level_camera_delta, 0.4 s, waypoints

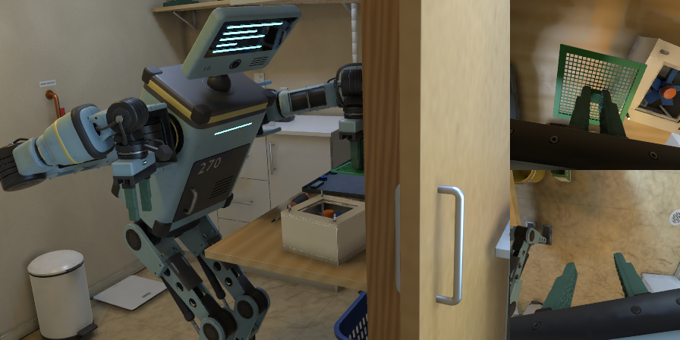R -276 369 1120, 0 100 0, -25 0 -97, 50. L 243 366 1376, 0 100 1, -60 1 -80, 13. Base. Camera 542, -2 26 97, 100 7 0

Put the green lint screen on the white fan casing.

R499501499500500500500 L499500499500500500487 B498441464
